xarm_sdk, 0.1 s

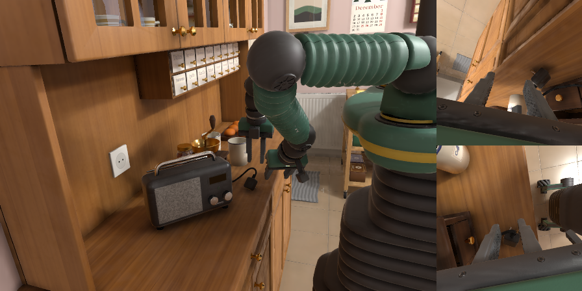R 477 -13 950, 9 -15 -98, -98 -16 -6, 32. L 391 31 920, 39 -57 -72, 85 52 6, 53. Base. Camera 143 913 1353, 43 -84 -33, -90 -44 -6
right.set_servo_cartesian([476.7, -12.6, 950.1, -176.4, -9.6, -81.2])
right.set_gripper_position(245)
left.set_servo_cartesian([391.3, 30.5, 920.4, 175.2, 43.5, 117.8])
left.set_gripper_position(409)
base.move(0.0, 0.0, 0.0)

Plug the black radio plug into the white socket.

right.set_servo_cartesian([469.5, -14.7, 946.4, -170.0, -6.7, -66.0])
left.set_servo_cartesian([400.9, 44.6, 928.1, 167.5, 50.3, 110.2])
base.move(-0.1, 0.0, 0.0)
